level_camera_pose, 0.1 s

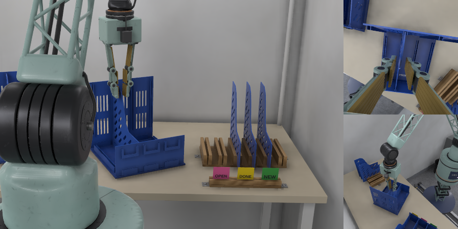R -159 459 1562, 0 100 0, 89 0 46, 24. Base. Camera 693, 1 33 94, 100 -3 0
R460615640500600500589500546024 B500500500

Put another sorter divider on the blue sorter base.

R460607640
